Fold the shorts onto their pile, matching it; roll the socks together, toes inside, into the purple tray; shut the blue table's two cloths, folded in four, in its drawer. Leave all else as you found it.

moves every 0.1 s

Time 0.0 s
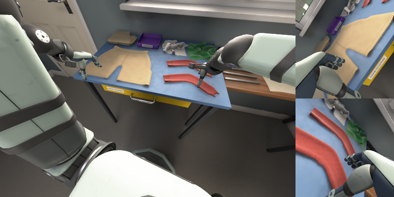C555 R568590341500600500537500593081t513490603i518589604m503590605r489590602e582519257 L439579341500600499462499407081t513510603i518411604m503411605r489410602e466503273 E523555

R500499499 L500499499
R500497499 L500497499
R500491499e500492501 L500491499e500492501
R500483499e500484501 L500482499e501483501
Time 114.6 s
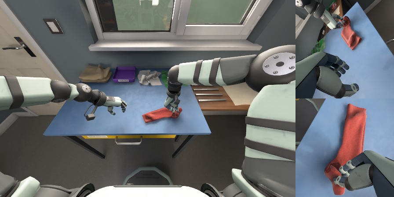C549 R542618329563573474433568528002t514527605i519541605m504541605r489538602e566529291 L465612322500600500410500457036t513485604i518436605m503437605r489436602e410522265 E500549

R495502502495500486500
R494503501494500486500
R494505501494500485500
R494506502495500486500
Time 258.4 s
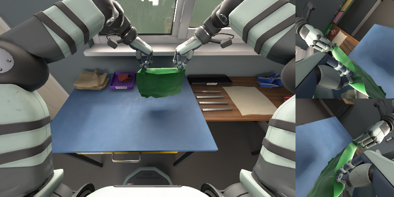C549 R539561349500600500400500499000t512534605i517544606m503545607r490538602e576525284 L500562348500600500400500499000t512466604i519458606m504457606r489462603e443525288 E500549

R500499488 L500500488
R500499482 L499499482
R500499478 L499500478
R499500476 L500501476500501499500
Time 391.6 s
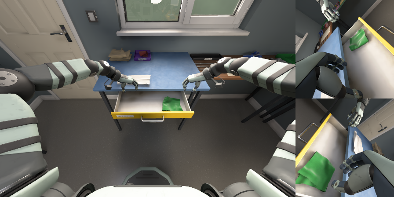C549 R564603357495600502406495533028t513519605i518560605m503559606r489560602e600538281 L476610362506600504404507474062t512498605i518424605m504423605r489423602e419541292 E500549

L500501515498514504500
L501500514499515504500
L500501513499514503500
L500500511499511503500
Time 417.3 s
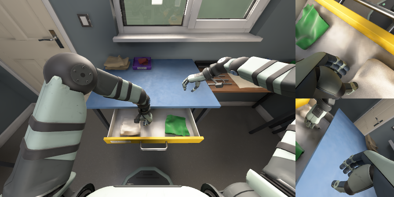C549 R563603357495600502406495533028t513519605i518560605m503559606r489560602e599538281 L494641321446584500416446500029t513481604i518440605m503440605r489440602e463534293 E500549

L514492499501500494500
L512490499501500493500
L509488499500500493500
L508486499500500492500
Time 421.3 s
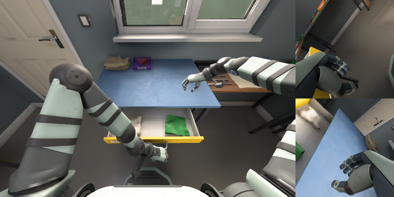C549 R563603358495600502406495533028t513519605i518560605m503559606r489560602e599538281 L516646274500600500400500500029t513481604i518440605m503440605r489440602e454543300 E500549

L497499513
L496499516
L496499519
L496499521501499501500
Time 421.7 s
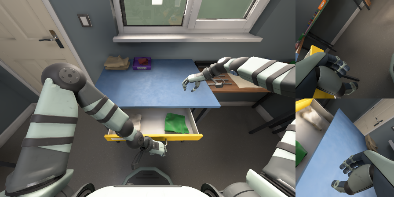C549 R563603358495600502406495533028t513519605i518560605m503559606r489560602e599538282 L515646281500600499400500500029t513481604i518440605m503440605r490439602e449543301 E500549

L495500521
L495500521
L495499521
L495499520
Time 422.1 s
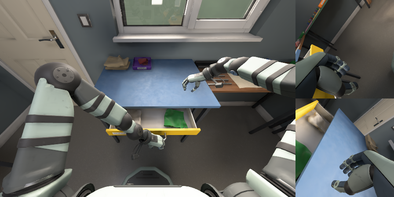C549 R563603358495600502406495533028t513519605i518560605m503559606r489560602e599538281 L513646289499600500400499500029t513481604i518440605m503440605r490439602e446542300 E500549

L495500520r499502499
L495500520r499503499
L494500521
L494499520r498503500
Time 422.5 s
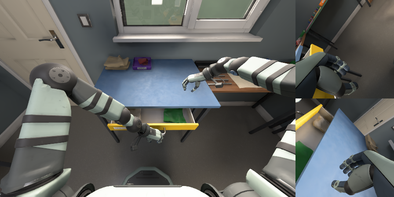C549 R563603358495600502406495533028t513519605i518560605m503559606r489560602e599538281 L512646296499600500400499500029t513481604i518440605m503440605r490439602e443543300 E500549

L495499517
L496499512
L497500507
Lr500501500
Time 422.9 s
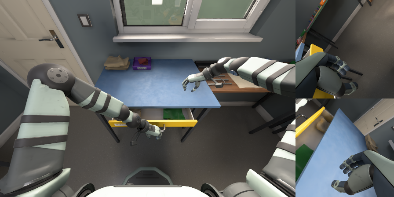C549 R563603358495600502406495533028t513519605i518560605m503559606r489560602e599538281 L511646301499600500400499500029t513481604i518440605m503440605r489441602e441543300 E500549

hold
hold
L499500504
L499499509
L499499515
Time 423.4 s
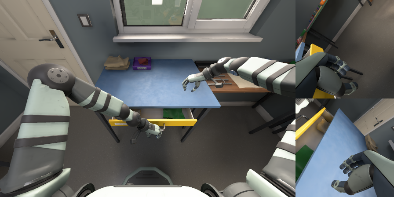C549 R563603358495600502406495533028t513519605i518560605m503559606r489560602e599538281 L511646303499600500400499500029t513481604i518440605m503440605r489441602e441543300 E500549

L498500519r500500501
L498500521
L499500521
L499499521r499501499
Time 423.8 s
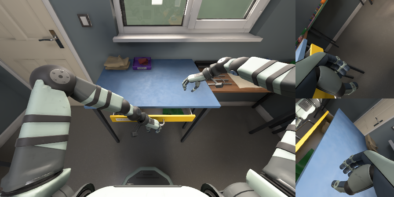C549 R563603358495600502406495533028t513519605i518560605m503559606r489560602e599538281 L511646311499600500400499500029t513481604i518440605m503440605r490440603e441544301 E500549

L499499521500500499500
L499500521e497507503
L498500521e498508503
L498499517501499500500e499507503
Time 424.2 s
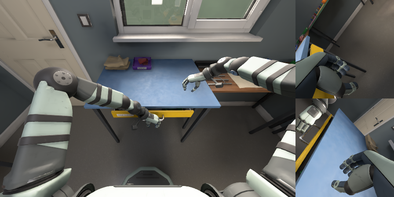C549 R563603358495600502406495533028t513519605i518560605m503559606r489560602e599538281 L511646319500600500400500501029t513481604i518440605m503440605r490440602e441546301 E500549

L499499512r499500500e500504502
L499499507
L499499503
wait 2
L499499501
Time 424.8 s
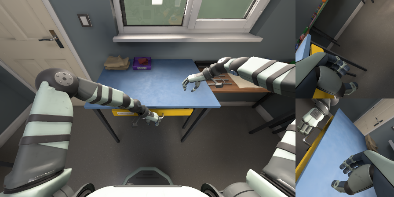C549 R563603358495600502406495533028t513519605i518560605m503559606r489560602e599538281 L510646321500600500400500500029t513481604i518440605m503440605r489440602e441547302 E500549

L499499502
L499499503
L500499504
L500499504
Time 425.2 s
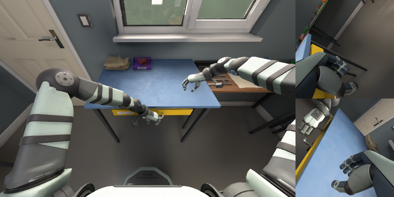C549 R563603358495600502406495533028t513519605i518560605m503559606r489560602e600538281 L511646323500600500400500500029t513481604i518440605m503440605r489440602e441547302 E500549

L499499504
L499499504
L499499504
L499499504
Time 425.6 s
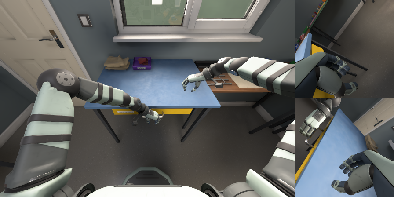C549 R563603358495600502406495533028t513519605i518560605m503559606r489560602e599538281 L510646324500600500400500500029t513481604i518440605m503440605r489440602e441548302 E500549

L499499504
L499499504
L500499504
L500499504r500500501
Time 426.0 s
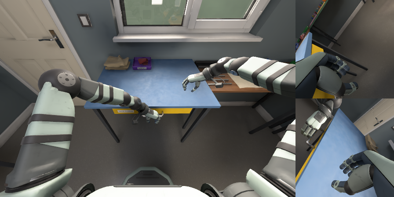C549 R563603358495600502406495533028t513519605i518560605m503559606r489560602e600538281 L511646326500600500400500500029t513481604i518440605m503440605r489440602e441548302 E500549

L499499504
L499499503
L499499503
L499499504r499501499
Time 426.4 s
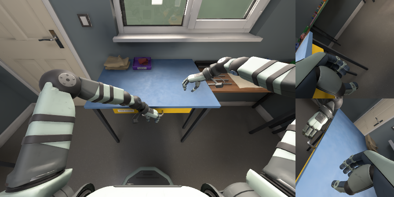C549 R563603358495600502406495533028t513519605i518560605m503559606r489560602e600538281 L510646327500600500400500500029t513481604i518440605m503440605r490439603e441549303 E500549

L499499504
L499499505
L499499506
L499500499500500500500
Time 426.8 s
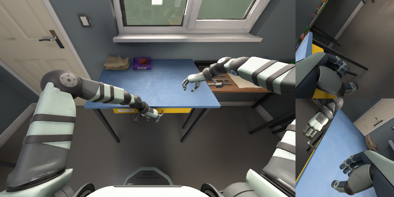C549 R563603358495600502406495533028t513519605i518560605m503559606r489560602e599538282 L511646328500600500400500501029t513481604i518440605m503440605r491440602e442549303 E500549

L499499499500499500500
Lr498500500
hold
hold
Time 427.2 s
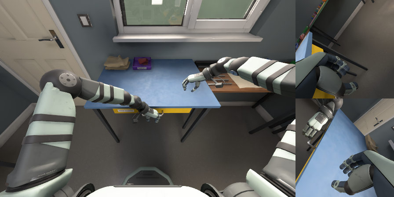C549 R563603358495600502406495533028t513519605i518560605m503559606r489560602e599538281 L510646327500600500400500501029t513481604i518440605m503440605r490440602e442549303 E500549

hold
R500499493m500501500 L499499493501498499500t500502500i500498500m500498500r498498500
R500498485t500496500i500504500m500504500r500504500 L499498484t500505500i500495500m500494500r498493500
R501496477500501500500t500493500i500507500m500508500r500508500 L499495478500497500500t500508500i500492500m500491500r499491500
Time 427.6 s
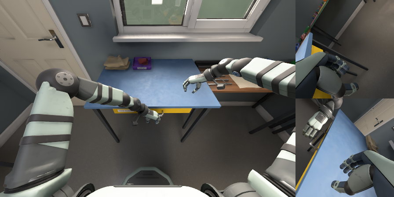C549 R564603353495600501406495534032t513517605i518562605m503562606r489562602e601537278 L510645323501600500400501499035t513484604i518437605m503436605r488436602e441548301 E500549

R502496472500502500500t500490500i500510500m500510500r500510500 L498492477500497500500t500510500i500490500m500490500r501489500
R503497470500502500500t500489500i500511500m500511500r500511500 L494489481500496500500t500511500i500489500m500489500r502490500
R503498471500502500500t500488500i500511500m500511500r500511500 L490486485500496500500t500512500i500489500m500489500r501490500
R502498472500502500500t500488500i500511500m500511500r500511500 L486482489500495500500t500512500i500490500m500489500r501490500
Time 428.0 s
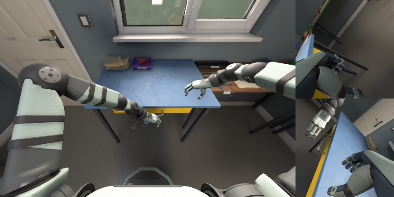C549 R565602342495600502407494537059t513504605i518576605m503576606r489576602e607534269 L508641316500600501400500493062t513498605i518423605m503423606r489423602e437542299 E500549

R503499473500503499500t500488500i500510500m500511500r500511500 L482479490500495500500t500511500i500492501m500490500r500491500
R503498473t500491500i500508500m500508500r500508500 L477474491500495500500r500493500
R503498474500502500500m500505499 L474470493500495500500i500496500
R503498475500502500500 L470467495500495500500
